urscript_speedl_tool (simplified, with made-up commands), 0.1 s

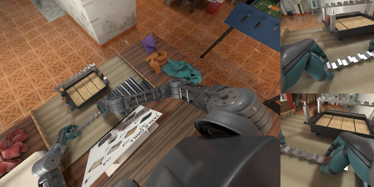R -271 693 152, -37 87 -33, -67 0 74, 20, tips 15 22 124, 15 71 125, 7 44 74, -10 40 66. L -403 693 29, 36 87 34, 68 0 -73, 20, tips 15 -22 124, 15 -71 125, 6 -43 74, -10 -40 66. Base. Head -50 68. Camera 1559, 0 93 37, 100 0 0

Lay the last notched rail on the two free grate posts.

right: speedl(in_tool([0.000, 0.000, 0.000, 0.00, 0.00, 0.00]), a=5)
right: rq_move(244)
right: set_thumb([0.000, 0.027, 0.000])
right: set_index([0.005, -0.031, 0.000])
right: set_middle([0.000, 0.000, 0.000])
right: set_ring([0.000, 0.000, 0.000])
left: speedl(in_tool([0.000, 0.000, 0.000, 0.00, 0.00, 0.00]), a=5)
left: rq_move(246)
left: set_thumb([0.000, -0.027, 0.000])
left: set_index([0.000, 0.031, 0.000])
left: set_middle([0.000, 0.000, 0.000])
left: set_ring([0.000, 0.000, 0.000])
set_base([0.000, 0.000, 0.00])
set_head([0.00, 0.00])
